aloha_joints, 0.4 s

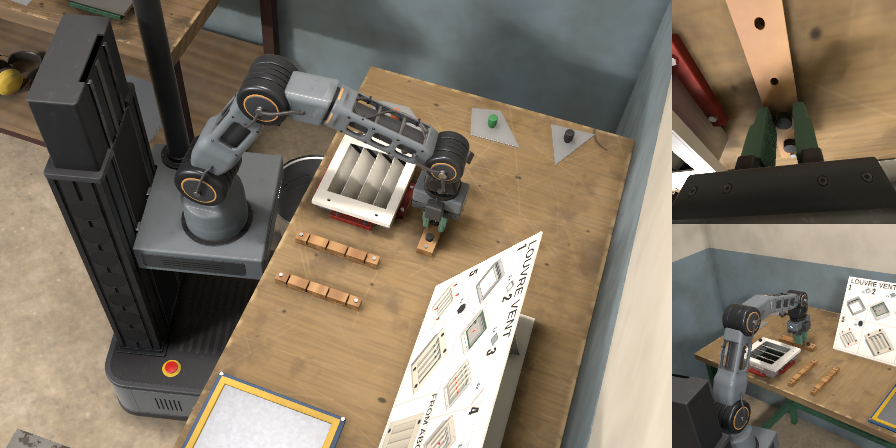R joints 10 22 87 0 71 96, 533 -80 32, 0 -1 -100, 97 -26 0, 20. Torso joints 313. Base. Camera 433 -1068 1386, -6 57 -82, 99 11 1
[0.166, 0.378, 1.521, -0.006, 1.242, 1.672, 0.22, 0.313, 0.000, 0.000, 0.000]

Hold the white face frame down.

[0.166, 0.374, 1.513, -0.006, 1.254, 1.672, 0.00, 0.313, 0.000, 0.000, 0.000]
